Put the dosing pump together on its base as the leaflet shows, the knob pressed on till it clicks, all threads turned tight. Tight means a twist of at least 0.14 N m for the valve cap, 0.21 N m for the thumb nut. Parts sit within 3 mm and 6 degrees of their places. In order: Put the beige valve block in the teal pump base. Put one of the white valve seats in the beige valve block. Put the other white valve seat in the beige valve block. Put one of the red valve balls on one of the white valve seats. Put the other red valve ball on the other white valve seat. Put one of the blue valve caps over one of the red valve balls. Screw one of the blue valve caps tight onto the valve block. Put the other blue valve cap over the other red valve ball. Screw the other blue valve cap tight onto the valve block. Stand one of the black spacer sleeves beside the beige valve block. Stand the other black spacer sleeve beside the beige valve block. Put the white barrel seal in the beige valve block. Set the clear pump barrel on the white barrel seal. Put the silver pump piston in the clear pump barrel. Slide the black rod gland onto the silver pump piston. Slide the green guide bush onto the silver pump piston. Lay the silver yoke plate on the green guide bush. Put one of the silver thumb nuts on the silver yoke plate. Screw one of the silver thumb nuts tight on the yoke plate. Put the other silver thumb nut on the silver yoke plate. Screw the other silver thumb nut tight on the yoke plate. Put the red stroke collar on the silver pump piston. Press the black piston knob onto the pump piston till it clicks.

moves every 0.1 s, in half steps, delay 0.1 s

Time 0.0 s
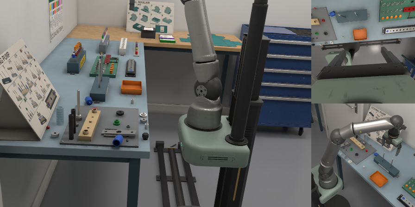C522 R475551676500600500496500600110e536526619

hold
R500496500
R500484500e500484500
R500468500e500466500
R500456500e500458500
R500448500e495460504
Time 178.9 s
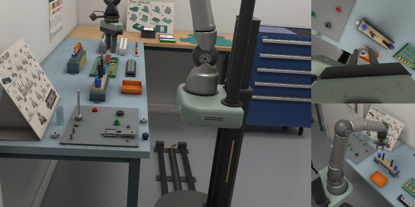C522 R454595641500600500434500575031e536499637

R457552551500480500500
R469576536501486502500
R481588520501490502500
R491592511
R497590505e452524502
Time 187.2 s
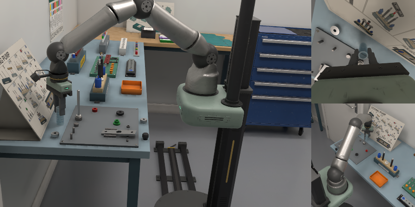C522 R417638560500600500433500574027e487539601

R501468502
R502448506
R503432511
R510420534
R517416562
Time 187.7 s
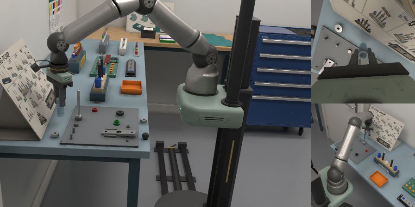C522 R418628562500600500433500574027e490533603

R521424583
R525436595
R526440601
R527440603
R526442601
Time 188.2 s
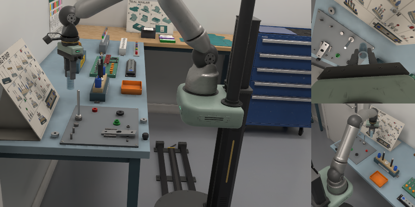C522 R424608584500600500433500574027e502517617

R526442599
R524442599
R526442601
R526442601
R527444603
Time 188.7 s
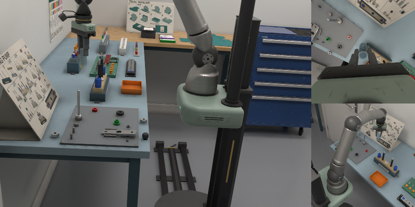C522 R431591612500600500433500574027e516506629

R528452606
R526464607
R526492601
R524522593
R518552572
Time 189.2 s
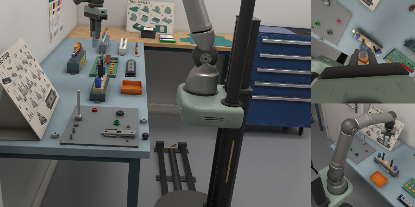C522 R439581641500600500433500574027e527501637

R513574550
R507588529
R503594518
R500594508
R501586502
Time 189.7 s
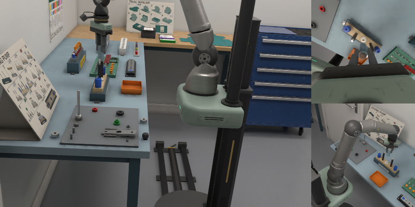C522 R443602654500600500433500574027e522503641

R500564500
R500538500
R500520500
R502508499
R500502500
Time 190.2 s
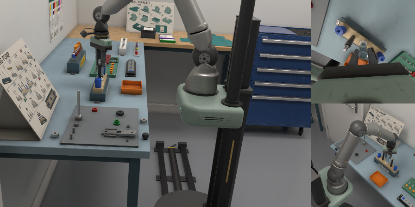C522 R443617654500600500433500574027e516507642

hold
hold
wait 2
R500502500
R499506498
R499508498
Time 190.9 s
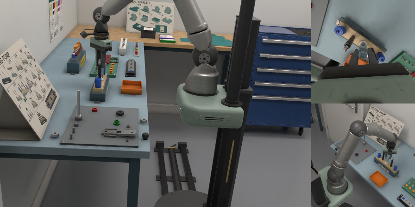C522 R443618654500600500433500574027e515507642

R498508499
R498508501
R500508500
R502508499
R500506500
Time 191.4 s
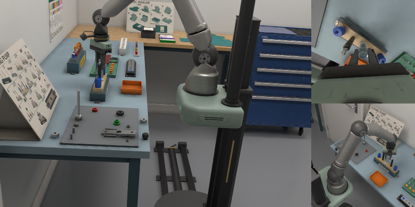C522 R442620654500600500433500574027e514507642

R498506501
R500508500
R500506500
R500500500
hold
hold
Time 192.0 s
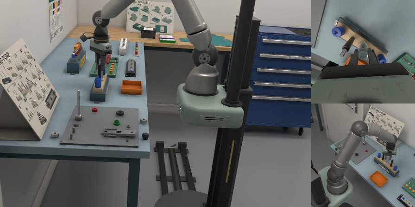C522 R442621654500600500433500574027e513508642

hold
hold
hold
R500500500500500500510
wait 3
R500498500
R500484500
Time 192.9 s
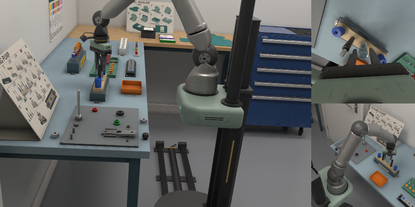C522 R442621654500600500433500574037e513508642

R500464500
R500438500
R498418494
R497410478
R496416457499498498497
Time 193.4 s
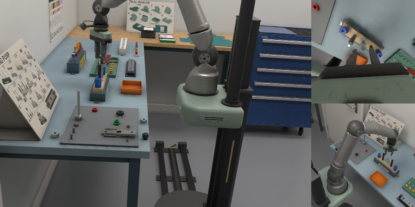C522 R442606653500600500433500574037e520505641

R493440427
R490468405
R490490390
R488504385500500500497
R489510382
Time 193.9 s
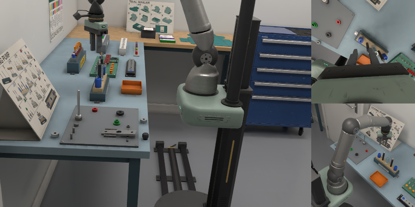C522 R440595629501600500432500574031e524503635

R489510382
R488508383
R488510383500500500496
R489510382
R490510384
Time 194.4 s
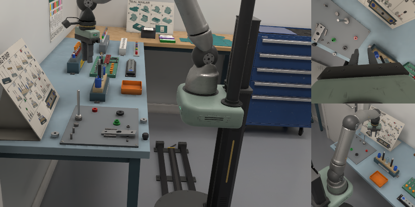C522 R436597597501600501433500574027e516506625

R489514388499500502500
R490524398
R491544423
R494560452500500500497
R497552478
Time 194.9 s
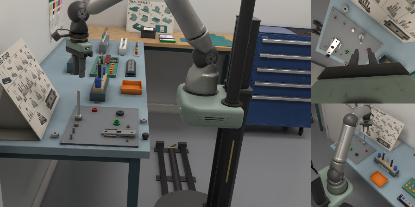C522 R433605570500600501433500574027e507514613

R500536494
R500520500498500501500
R500510500
hold
hold
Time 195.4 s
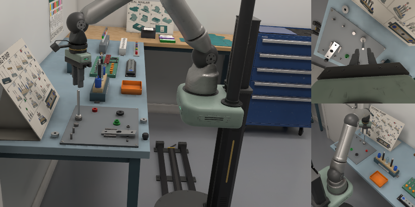C522 R433613568500600500433500574024e504517611

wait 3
R500514500
R500528500
R500538500
R500542500
R501546502
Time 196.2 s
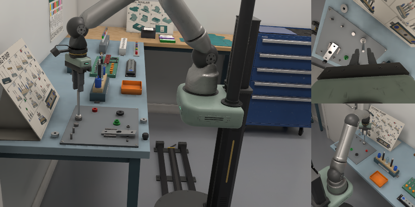C522 R433618568500600500433500574024e502518610

R500544500
R500532500
R500520500
R500510500
hold
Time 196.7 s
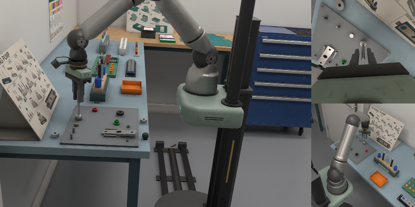C522 R433628568500600500433500574024e499522609

hold
R500498500500500500476
hold
R500500500
hold
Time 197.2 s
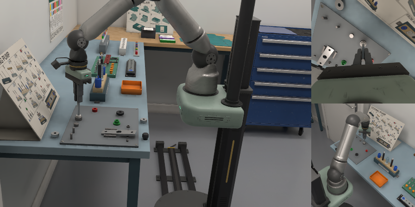C522 R433628568500600500433500574009e499522609

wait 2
R500486500
R500470500
R499456502
R500448506
R502432520
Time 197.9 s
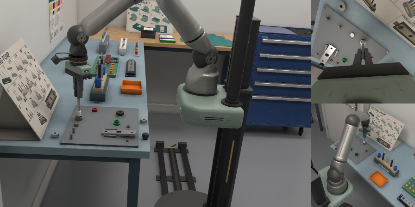C522 R433622569500600500433500574009e501520610

R504422541
R506430569
R508442589
R510450602
R511454605
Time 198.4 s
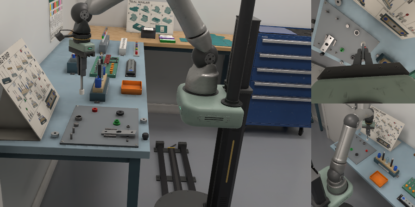C522 R435604583500600500433500574009e510511619

R511456605
R511454605
R511454605
R510456603
R510456603
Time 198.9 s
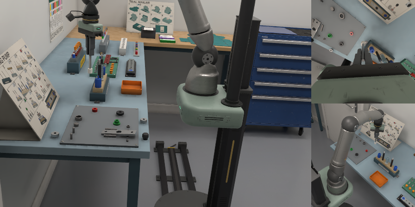C522 R438591612500600500433500574009e522503630

R511456605
R509458606
R510464603
R509486591
R506512575
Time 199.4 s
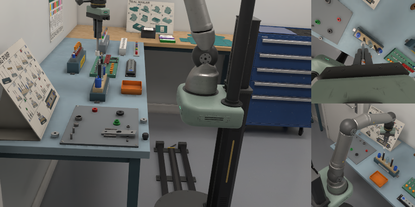C522 R441580642500600500433500574009e529500637

R505542551
R503560530
R502554514
R499536504
R500518500
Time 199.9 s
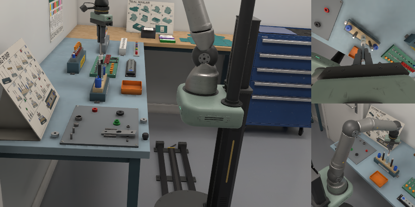C522 R442590655500600500433500574009e527502640

R499510498
hold
hold
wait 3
R500502500
R500506500
